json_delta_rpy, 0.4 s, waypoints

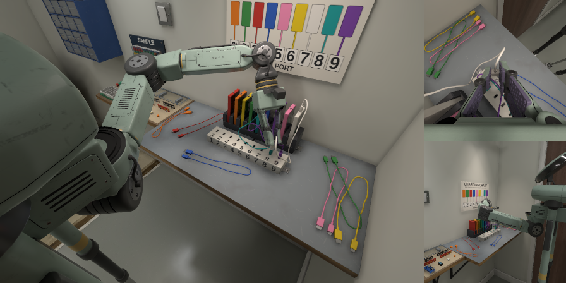R 637 -193 134, -39 -45 -81, -75 66 0, 15. Base. Camera 168 -330 534, 58 47 -66, 60 -80 -4

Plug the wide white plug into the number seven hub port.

{"arm": {"position": {"x": 25.3, "y": 27.5, "z": 5.2}, "rotation": {"roll": -3.5, "pitch": 3.1, "yaw": 32.6}, "grip": 0.05}, "base": {"forward": -0.1, "left": 0.0, "turn_left": 0.0}}
